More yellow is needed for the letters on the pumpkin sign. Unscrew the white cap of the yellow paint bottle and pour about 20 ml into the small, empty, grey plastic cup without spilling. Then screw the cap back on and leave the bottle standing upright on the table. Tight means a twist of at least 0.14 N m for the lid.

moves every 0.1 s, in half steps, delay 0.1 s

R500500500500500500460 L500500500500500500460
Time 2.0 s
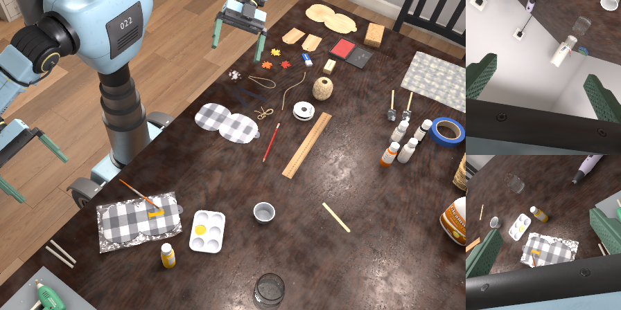C554 R409702372569555454431531435110e332732416 L512693466483542411593536500110e528716573

R504502499500498500500 L499502498501502497460
R508508497500496500500 L497502497500504494460
R515516495498490501500 L495506493500508483460
R525524491496482499500 L493510487501512472470
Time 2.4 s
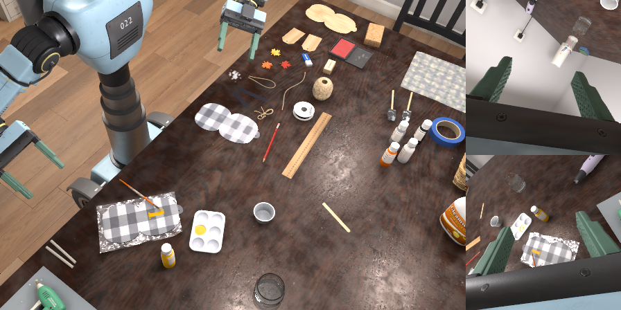C554 R411703372571555456434531432070e332733417 L512693466483544412595531497061e528716572

R538536487493474498500 L490514482503518461500
R549548483491468499500 L488520477504524452500
R557556480491464499500 L484522474505530443500
R561562481490460497500 L484526472505534437500
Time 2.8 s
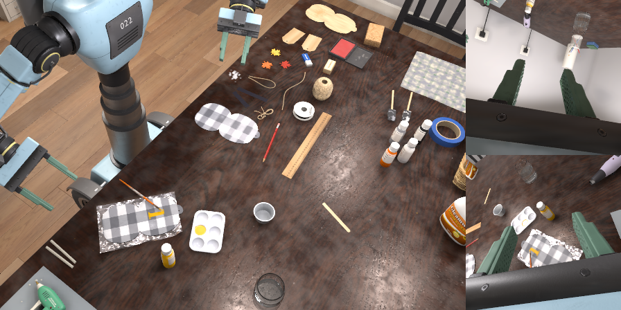C554 R421713368580553471451527417070e334735417 L509697461484552416598497480046e529713566

R563568480488458496500 L483524470506536434500
R564572477487458494500 L483524470506538434500
R564576477487458492500 L481526471507540436500
R562578478486458490500 L483526470508544438500
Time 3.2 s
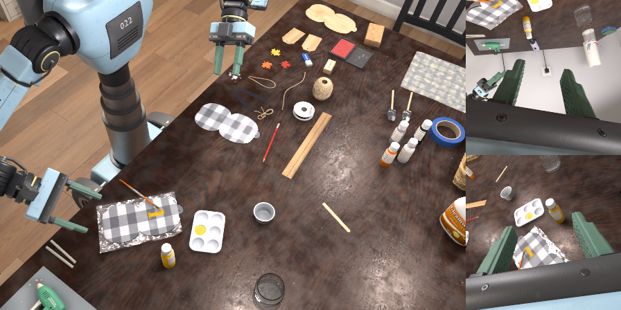C554 R435728364588548493481520404070e339737414 L505703455489562422576455453046e530708558

R562578478485458488500 L483524470510544439500
R562582476485460486500 L483524470511546441500
R558580478485462486500 L484524472510546444500
R555576481486466486500 L485522476509544448500
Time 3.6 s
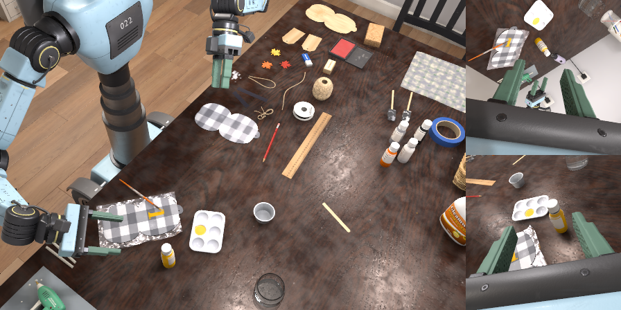C554 R448745359591539516513510401070e354741408 L502708448494572431531435430046e529703548

R546564486489472487500 L486518479508538457500
R537552489490478491500 L490514482507530466500
R525536491492484494500 L493510487507522476500
R517524494494490496500 L495506493505514485500
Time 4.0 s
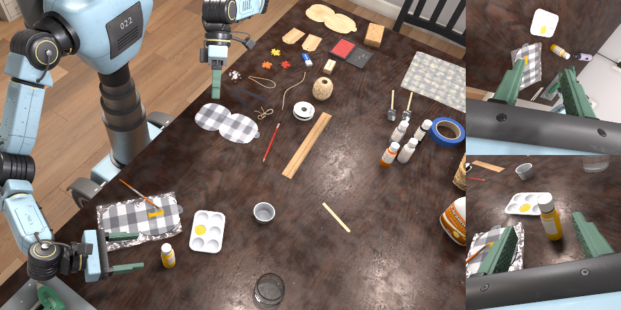C554 R456756357590534529530502404070e366743406 L500711445498576435498435424046e528700543

R509512497497494497500 L499504496502506493500
hold
hold
L498500501500500500500
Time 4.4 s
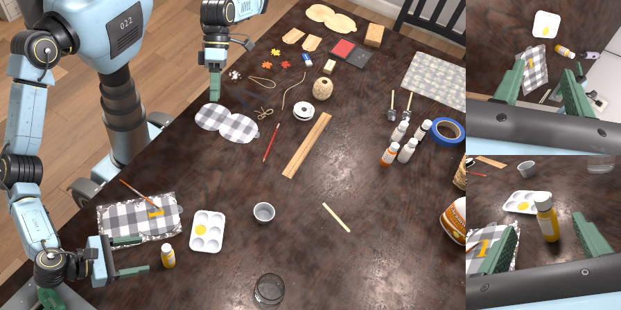C554 R458758356589532531533500406070e372743404 L499712444499577437492437423046e527698542

hold
L500500500
R500502500500500500486
R504506501
R512512504501500497500
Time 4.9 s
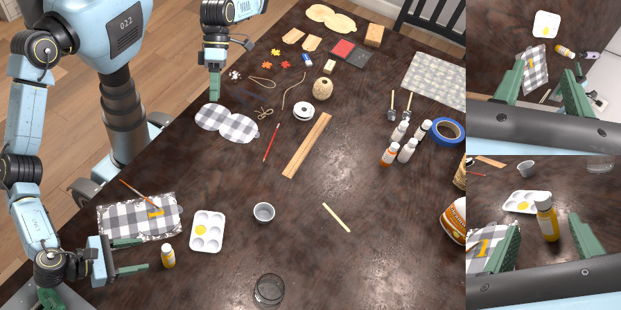C554 R458758356589532531533500406056e372743404 L499712444499577437492437423046e527698542

R522520507502500495500
R529530509502500495500
R537536510502500493500
R541538513502500493500
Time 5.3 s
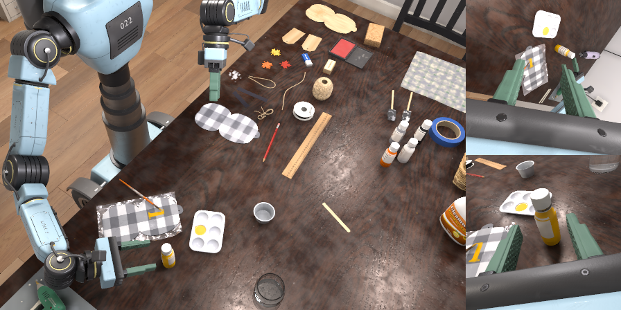C554 R463763358590529532533500406056e375745405 L499712444499577437492437423046e527698542

R541534513502500493500
R536528513502500495500
R531520510
R526512508
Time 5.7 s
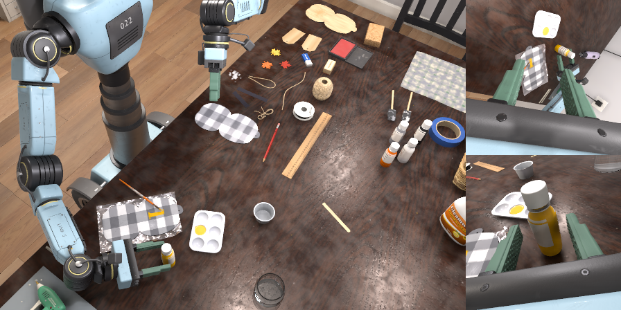C554 R472770361591524533534500406056e385748407 L499712444499577437492437423046e527698542

R519506506
R512502504
hold
hold
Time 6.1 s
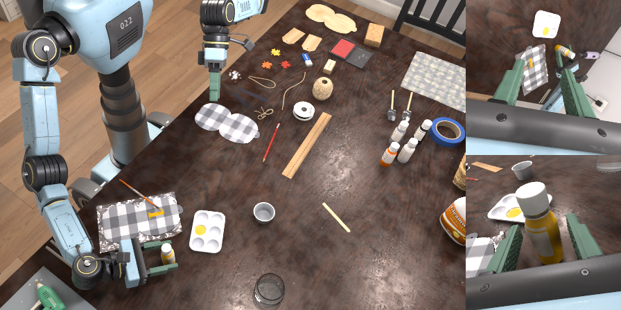C554 R475771362591524532533500406056e386748408 L499712444499577437492437423046e527698542

R500500500500500500494
hold
R500502500500500500494
hold
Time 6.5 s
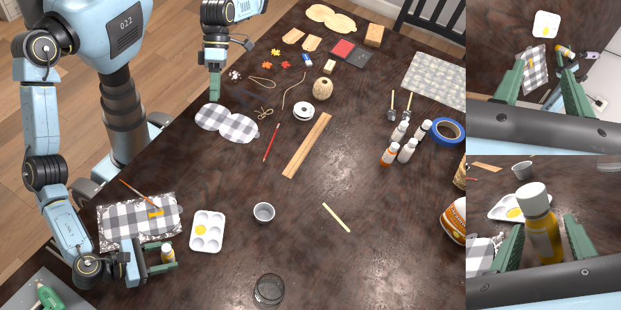C554 R475771362591524532533500406046e386748408 L499712444499577437492437423046e527698542

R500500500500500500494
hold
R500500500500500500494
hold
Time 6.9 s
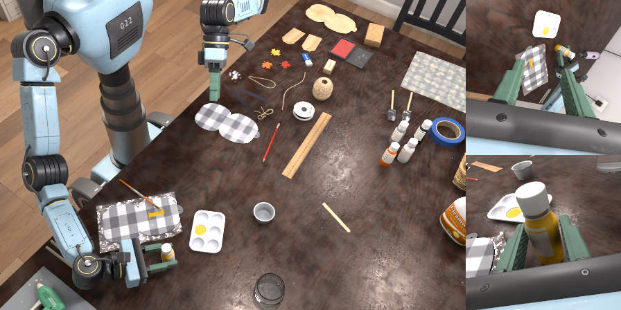C554 R475771362591524532533500406035e386748408 L499712444499577437492437423046e527698542

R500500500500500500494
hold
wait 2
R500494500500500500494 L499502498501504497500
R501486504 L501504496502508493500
